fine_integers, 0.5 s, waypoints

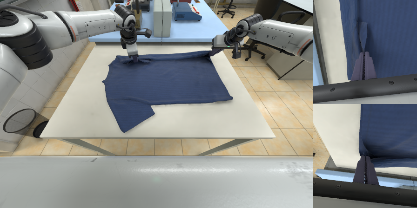R 760 -347 856, 61 0 -79, 0 100 0, 3. L 714 126 847, 42 5 -91, -89 -20 -42, 3. Base. Head 0 57. Camera 140 0 1230, 55 0 -84, 0 -100 0
76011,-34669,85638,32,24804,18,282,71354,12647,84705,-21757,17655,-4316,251,0,0,0,-2,9928

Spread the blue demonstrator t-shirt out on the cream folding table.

75620,-35186,85916,33,24713,13,245,69977,12338,85377,-21993,17032,-4421,0,-4,0,0,-2,9920
